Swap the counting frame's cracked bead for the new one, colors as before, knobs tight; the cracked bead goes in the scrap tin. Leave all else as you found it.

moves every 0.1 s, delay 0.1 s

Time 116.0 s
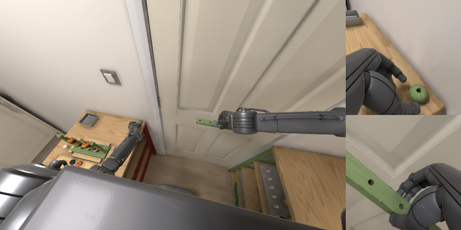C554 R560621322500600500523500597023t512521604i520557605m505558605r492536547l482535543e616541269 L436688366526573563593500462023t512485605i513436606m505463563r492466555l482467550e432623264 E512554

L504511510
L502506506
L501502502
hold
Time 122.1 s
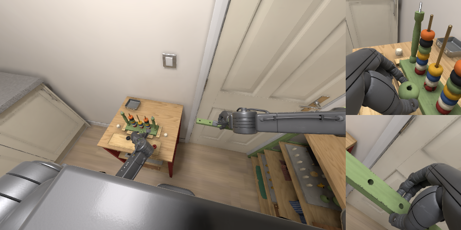C554 R561620322500600500523500597023t512521604i520557605m506557605r492536547l482535543e617541269 L452666334515573566598499479015t513480604i513442605m505462553r491464547l482465543e436624232 E512554

B500516500
hold
hold
hold
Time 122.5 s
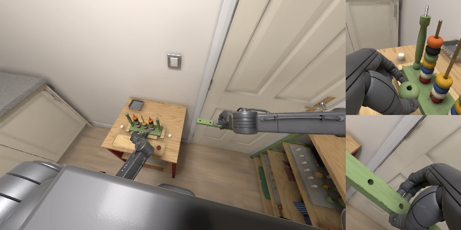C554 R561621322500600500523500597023t512521604i520557605m506557605r492536547l482535543e617541269 L451665334514573566598500479015t513480604i513442605m505462553r491464547l482465543e436624233 E512554

hold
hold
hold
hold
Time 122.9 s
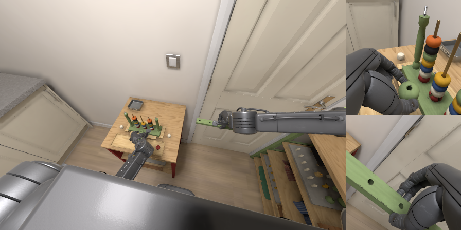C554 R560621322500600500523500597023t512521604i520557605m506557605r492536547l482535543e616541269 L451665334514573566598500479015t513480604i513442605m505462553r491464547l482465543e435624233 E512554

hold
hold
L501511496
L502524492e497500503
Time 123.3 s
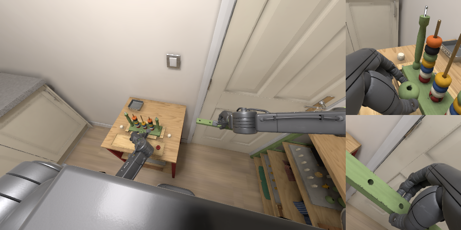C554 R560621322500600500523500597023t512521604i520557605m506557605r492536547l482535543e615541269 L451666334514573567598500479015t513480604i513442605m505462553r491464547l482465543e435624233 E512554

L504539488e496500506
L504547486500499500500e500501507
L503545488e506502507
L502538492e508503508
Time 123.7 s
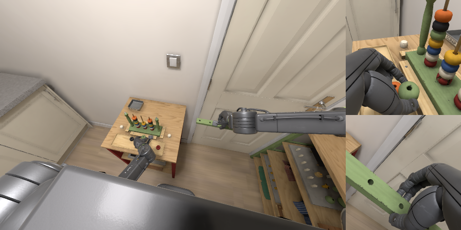C554 R560621322500600500523500597023t512521604i520557605m506557605r492536547l482535543e616541269 L452681330513573567598500480015t513480604i513442605m505462553r491464547l482465543e435624235 E512554

L501529496500500500500
Rt503515496 L500523498
L499514499
hold
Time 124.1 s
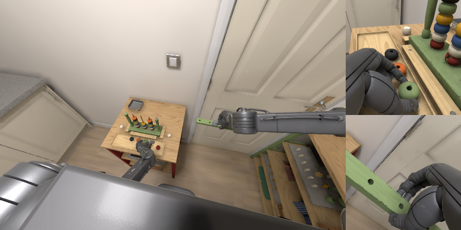C554 R560621322500600500523500597023t513521604i520557605m506557605r492536547l482535543e616541269 L452690329513573567598500480015t513480604i513442605m505462553r491464547l482465543e437625237 E512554

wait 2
L499500499t500491498i501509498
Lt500497499i500503499
Lt500501500i500499500
Lt500501500i500499500
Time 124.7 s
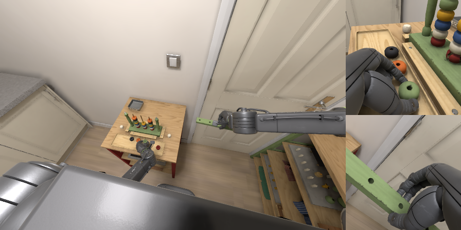C554 R560621322500600500523500597023t514521604i520557605m506557605r492536547l482535543e616541269 L452691329513573567598500480016t513480604i513442605m505462553r491464547l482465543e437625237 E512554

Rt500516496 Lt500502500i500498500
Lt500502500i500498500
Lt500503500i500497500
Li500497500m500501503r500500501l500501502
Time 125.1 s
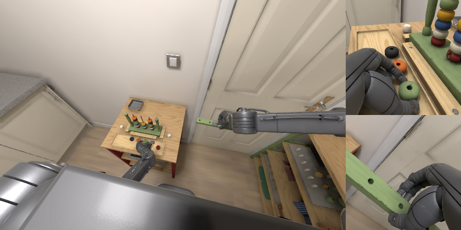C554 R560621322500600500523500597023t513521604i520557605m506557605r492536547l482535543e616541269 L452691329513573567598500480019t513483604i513439605m505462553r491464547l482465543e437625237 E512554

Lm500501506r500501503l500501503
Lt500501500m500502506r500502506l501502505
L500498499m500500506l500501503
L500487500m500500504r500500503l500500503
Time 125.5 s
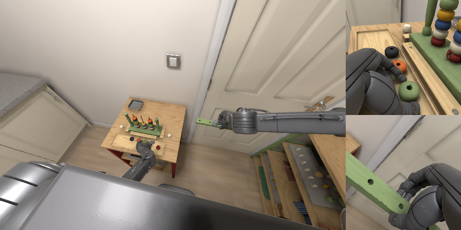C554 R560621322500600500523500597023t513521604i520557605m506557605r492536547l482535543e616541269 L452691329513573567598500480021t513484604i513437605m505464558r491466551l482467546e437625237 E512554

L499473502r500499503l500500501
L495460513r500500502l501500501
L492454526m500500501l501500501e490499509
L490456537r500500501e491501522
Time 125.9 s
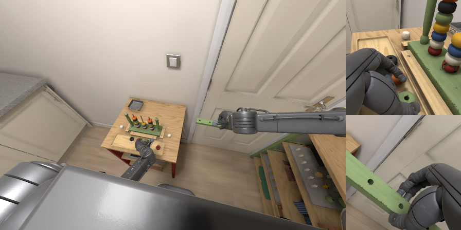C554 R560621322500600500523500597023t513521604i520557605m506557605r492536547l482535543e616541270 L452681332513573567598500480022t513485604i513437605m505464562r491466554l482467548e435625237 E512554

L491462543r500500501l500500501e495502530
L495477541e502502532
L500492536e507502531
L504502529
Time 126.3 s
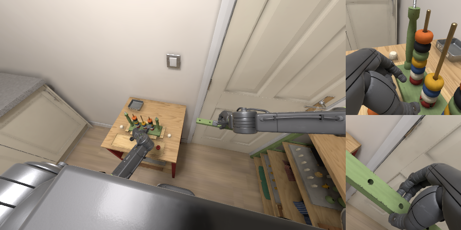C554 R560621322500600500523500597023t513521604i520557605m506557605r492536547l482535543e616541269 L449670346513573567598500480022t513485604i513437605m505464562r491466555l482467549e435625247 E512554

L505505523
L503504515
hold
hold
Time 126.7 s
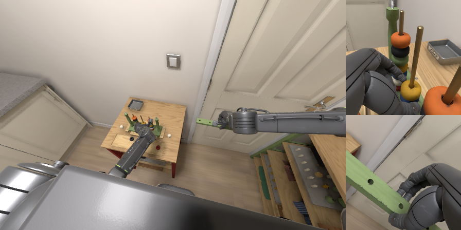C554 R560621322500600500523500597023t513521604i520557605m506557605r492536547l482535543e616541269 L451671354513573567598500480022t513485604i513437605m505464562r491466555l482467549e437626253 E512554

hold
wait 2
Lt500495500i500505500
hold
hold
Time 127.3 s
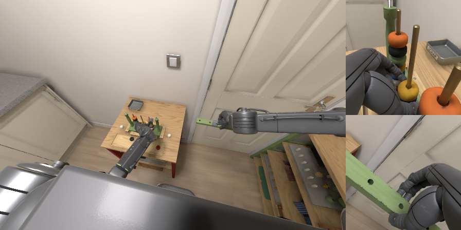C554 R560621322500600500523500597023t513521604i520557605m506557605r492536547l482535543e616541269 L451671354513573567598500480019t513483604i513439605m505464562r491466555l482467549e437625253 E512554

Lt500496500i500499500
Lt500501500i500501500
Lt500497499i500506499
Lt500493498i501511498m500500498r500500498l501500499
Lt501489497i502513497m500500497l501500498
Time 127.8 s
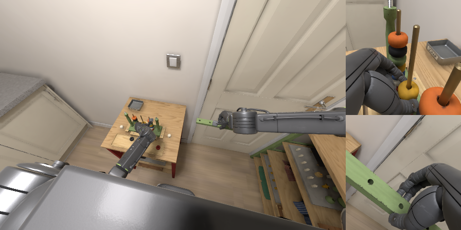C554 R560621322500600500523500597023t513521604i520557605m506557605r492536547l482535543e616541269 L451671354513573567598500480015t513480604i513441605m505464562r491466555l482467549e437625253 E512554

L500495499r500500497
Rm499494498 L500487499t501489498i501512497m500500497l501500498
L500476499r500500498l500500498
L500466499m500500497r500500498
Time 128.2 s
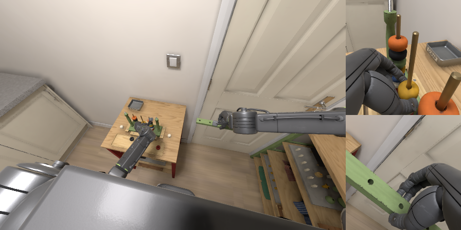C554 R560621322500600500523500597023t512521604i520557605m505557605r492536547l482535543e616541269 L451667354513573567598500480014t513479604i513441605m505463558r491466552l482467547e437625252 E512554

L500458499r500500498l500500498e494499500
L500454499e499500500
L500453499m500500498r500500498l500499498e506501499
L500453499e509501500
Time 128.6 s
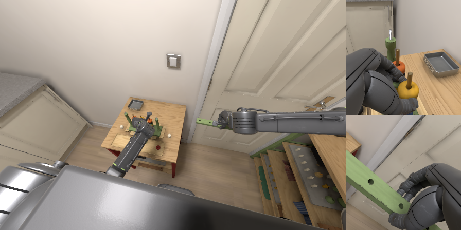C554 R560620322500600500523500597023t512522604i520557605m505557605r492536547l482535543e616541269 L451652354514573567598500480014t513479604i513441605m505463556r492466550l482466545e437625251 E512554

L498460491
L495472477m500499498r500499498l500499499
L491490463
L489509455e485496458
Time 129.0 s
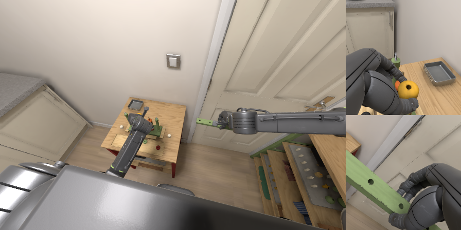C554 R560621322500600500523500597023t512522604i520557605m505557605r492536547l482535543e615541269 L449642348514573567598500480014t513479604i512441605m505463553r492465548l481465543e436626246 E512554

L487526457e484493456
L487540463e486492461
L487548469e490492468
L487552473e493493474
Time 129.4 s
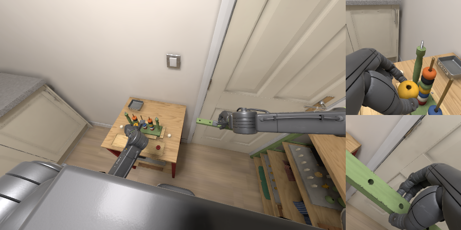C554 R560621322500600500523500597023t512522604i520557605m505557605r492536547l482535543e616541270 L445654335514573567598500480014t513479604i512441605m505462553r492465548l481465543e431623232 E512554

L487553474e495494479
L487553473e497494483
L488552474e499496487
L489550476e501498492
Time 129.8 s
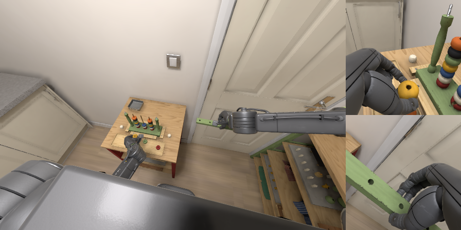C554 R560621322500600500523500597023t512522604i520557605m505557605r492536547l482535543e616541269 L440673326513573567598500480014t513479604i512441605m505462553r492465548l481465543e430621225 E512554

L491544481
L495536489
L498528495e502503508
L499522498e499503511
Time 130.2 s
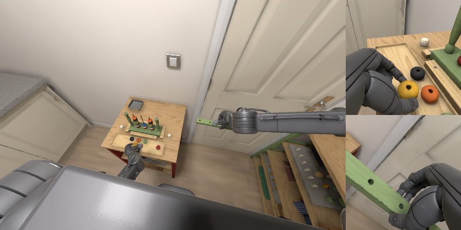C554 R560621322500600500523500597023t512522604i520557605m505557605r492536547l482535543e616541270 L438687321513573567598500480014t513479604i512441605m505462553r492465548l481465543e431621225 E512554

L499516499
L499509499
hold
hold
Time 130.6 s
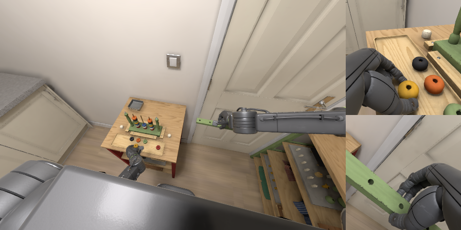C554 R560621322500600500523500597023t512522604i520557605m505557605r492536547l482535543e616541269 L438691321513573567598500480014t513479604i512441605m505462553r492465548l481465543e431622227 E512554

hold
Lt500495499i501506499r500499500
Lt499500500i500501500r500500499
Lt500501500i500499500r500501500
Lt500501500i500498500r500501500
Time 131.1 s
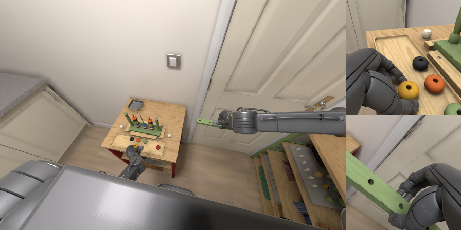C554 R560621322500600500523500597023t512522604i520557605m505557605r492536547l482535543e616541269 L438691321513573567598500480017t513481604i512439605m505462553r492466548l481465543e431622228 E512554

Lt500502500i500498500
Lt500503500i500497500
hold
Lt500503500m500501504r500500502l501502502
Lm500501506r500500505l500501502
Lm500501506r500500504l500501505
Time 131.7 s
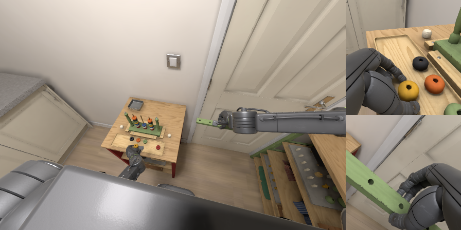C554 R560621322500600500523500597023t512522604i520557605m505557605r492536547l482535543e616541269 L438691321513573567598500480022t513484604i512437605m505463556r492466550l482466544e431622228 E512554

L500493499m500500505l500501504
L500482499m500500504r500500502l500500503
L503472507
L509467520r500500502l501500501
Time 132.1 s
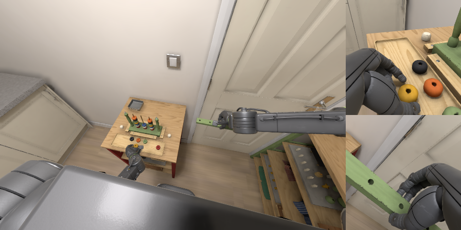C554 R560621322500600500523500597023t512522604i520557605m505557605r492536547l482535543e616541270 L438686322513573567598500480022t513485604i512436605m505464562r492466553l481467548e430621226 E512554

L515468534r500500502e505507522
Rt500516495m500494499 L520472545e511510534
L522478549l500500501e515510541
L521483548r500500501e513508544
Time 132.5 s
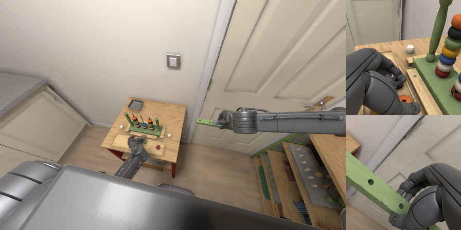C554 R560621322500600500523500597023t511522604i520557605m505558606r492536547l482535543e616541270 L445676336513573567598500480022t513485604i512436605m505464562r492466555l482467549e433624236 E512554

L516490542e508505543
L511498535e504502538
L506503528e506501532
L505506524e508500526
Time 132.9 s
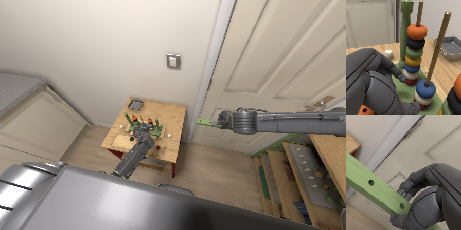C554 R560621322500600500523500597023t511522604i520557605m505558606r492536547l482535543e616541269 L450674349513573567598500480022t513485604i512436605m505464562r492466555l482467550e436625249 E512554

Rt503515496m500492497 L503505517
L502502509
hold
L500499500
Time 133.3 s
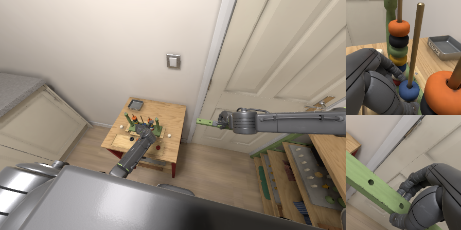C554 R560621322500600500523500597023t512522604i520557605m506558605r492536547l482535543e616541269 L451676354513573567598500480022t513485604i512436605m505464562r492466555l482467550e438625254 E512554

hold
hold
Lt500495500i500505500
hold
Lt500495500i500505500
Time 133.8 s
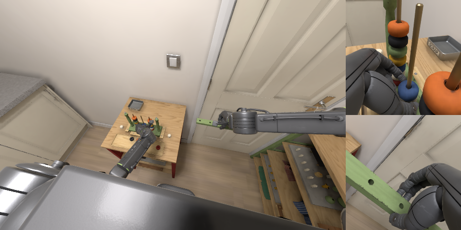C554 R560621322500600500523500597023t512522604i520557605m506558605r492536547l482535543e616541269 L451676354513573567598500480019t513483605i512438605m505464562r492466555l482467550e438625254 E512554

Lt500496500i500501500
Lt500496500
Lt500498499i501505499
Lt500494498i501510498m500500499r500500499l500500499
Lt501490497i502514497m500500497r500500497l500500498
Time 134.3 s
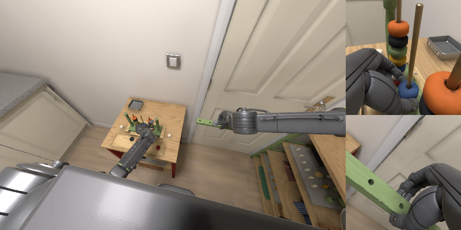C554 R560621322500600500523500597023t512522604i520557605m506558605r492536547l482535543e616541269 L451676354513573567598500480015t513479604i513440605m505464562r492466555l482467550e438625254 E512554

L499494499t501489497l501500498
L499484499m500500497l501500498
L500472499i501512497m500500497r500500498l501500498
L500460499r500500498
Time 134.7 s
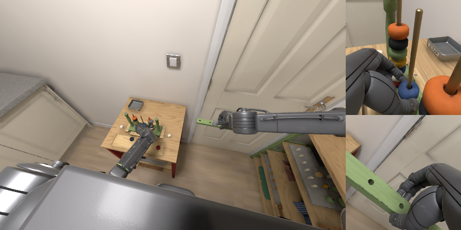C554 R560621322500600500523500597023t512522604i520557605m506558605r492536547l482535543e616541269 L451673354513573567598500480014t513479604i513441605m505464559r492466553l482467548e437625253 E512554

L500452499m500500497r500500498l500500498
L500448499
L500447499m500500497r500500498l500500498e505501498
Rt503515496 L500446499
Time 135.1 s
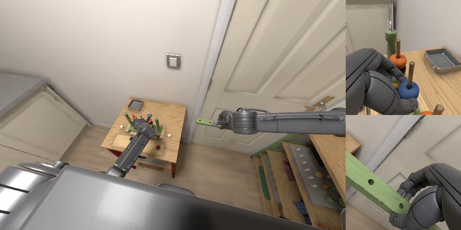C554 R560621322500600500523500597023t512522604i520557605m506558605r492536547l482535543e616541269 L451656354514573567598500480014t513479604i513441605m505464555r492466550l482467546e436625251 E512554

L498455491
L494470476m500499499r500499498l500499499
L489491462
L484511455t500495499i500504499m500499499l500499499
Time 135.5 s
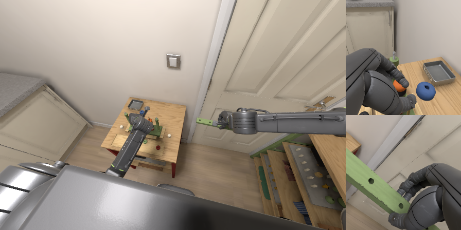C554 R560621322500600500523500597023t513522604i520557605m506558605r492536547l482535543e615541269 L449642349514573567598500480000t514470602i514452603m505463553r492466548l482466544e435625245 E512554

L480527458t499507503i499493503m500500509r500501508l500501506
L479533469t499506502i499495502r500501508
L486524484t499507502i499494502m500500505r500500504l500501503
Lm500500502r500500501l500500501
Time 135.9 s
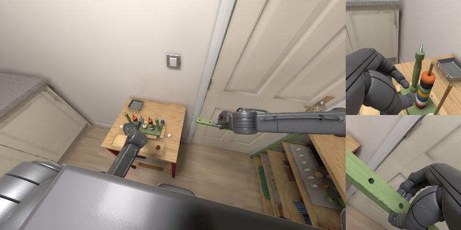C554 R560621322500600500523500597023t513522604i520558605m506558605r492536547l482535543e616542270 L443650337514573567598500480006t513474604i513447605m505463561r492467555l482467549e431623233 E512554

Lt500502501m500500502r500500501l500500501
L500500499m500500502
hold
hold
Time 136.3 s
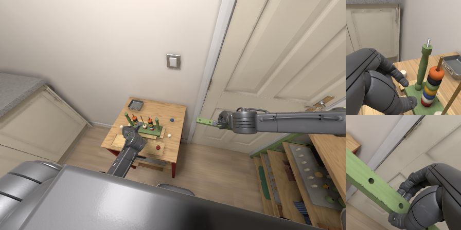C554 R560621322500600500523500597023t513522604i520558605m506558605r492536547l482535543e616541269 L442652336514573567598500480009t513476604i513446605m505463562r492467555l482467550e431623232 E512554

hold
hold
hold
hold
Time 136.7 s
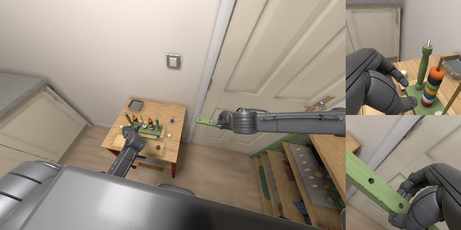C554 R560621322500600500523500597023t513522604i520558605m506558605r492536547l482535543e616541269 L442652336514573567598500480009t513476605i513446605m505463562r492467556l482467550e431623232 E512554

B500498500
B500491500
L500499499 B500480500
B500469500
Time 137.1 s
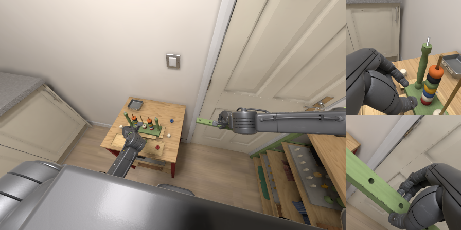C554 R561620322501600500523500597023t513522604i520558605m506558605r492536547l482535543e618541269 L443653336514573567598499480009t513476605i513446605m505463562r492467556l482467550e433623232 E512554

B500460500
Rt501516496 B500453501
B500447501
B500443500
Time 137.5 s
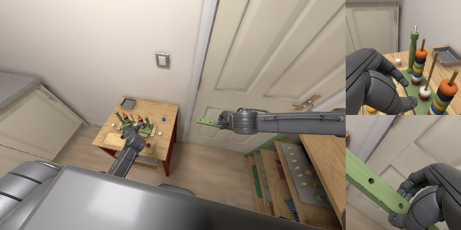C554 R561621322500600500523500597023t513522604i520557605m506558605r492536547l482535543e616542269 L443652336514573567598500480009t513476605i513446605m505463562r492467556l482467550e431623232 E512554

B500440500
B500439501
B500440501
B500442500
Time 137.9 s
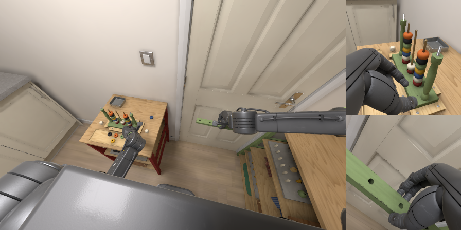C554 R560621322500600500523500597023t513522604i520557605m506558605r492536547l482535543e615541270 L442652336513573567598500480009t513476605i513446605m505463562r492467556l482467550e430623232 E512554

B500447500
B500454500
B500462500
B500470501
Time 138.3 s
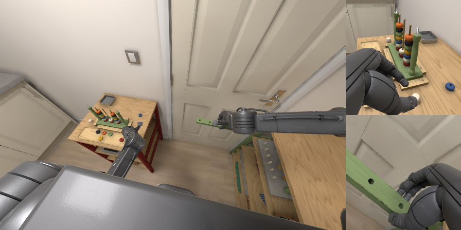C554 R560621322499600500523500597023t513522604i520557605m506558605r492536547l482535543e614541270 L442652336513573567598500480009t513476605i513446605m505463562r492467556l482467550e429623233 E512554

B500480501
B500490500
B505498499
B514501500
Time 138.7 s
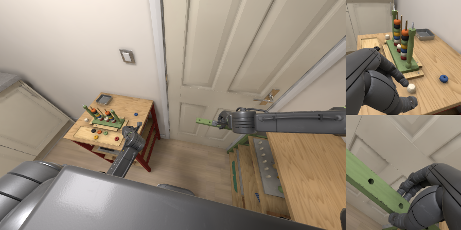C554 R560621323500600500523500597023t513522604i520557605m506558605r492536547l482535543e614542271 L442652337513573567598500480009t513476605i513446605m505463562r492467556l482467550e429623233 E512554

B527501500
B538500499
B545499499
B548499499
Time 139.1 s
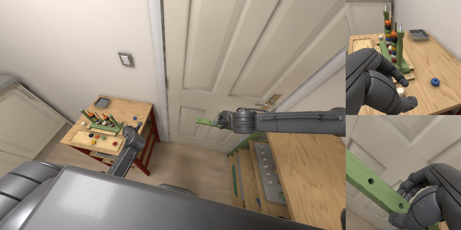C554 R561621323500600500523500597023t513522604i520557605m506558605r492536547l482535543e616542270 L443652337514573567598500480009t513476605i513446605m505463562r492467556l482467550e431623233 E512554

B548500499
B544500499
B536500499
B526500499
